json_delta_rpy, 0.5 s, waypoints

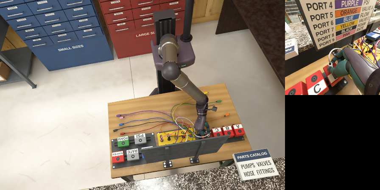R 618 149 113, 51 41 -76, 65 -76 3, 2, tips 18 35 124, 17 58 126, 6 45 63, -10 43 56, -22 42 51. Base. Camera 1012 -174 1408, -51 -4 -86, 12 99 -12

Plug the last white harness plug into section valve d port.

{"arm": {"position": {"x": -1.4, "y": 0.4, "z": -0.3}, "rotation": {"roll": -0.1, "pitch": 0.7, "yaw": 0.1}, "grip": 0.00, "thumb": {"thumb_x": 0.2, "thumb_y": -1.1, "thumb_z": 0.0}, "index": {"index_x": -0.3, "index_y": 1.1, "index_z": 0.1}, "middle": {"middle_x": 0.0, "middle_y": 0.0, "middle_z": -0.1}, "ring": {"ring_x": -0.1, "ring_y": 0.1, "ring_z": -0.4}, "little": {"little_x": 0.4, "little_y": 0.1, "little_z": 0.1}}, "base": {"forward": -0.1, "left": -0.1, "turn_left": 0.0}}
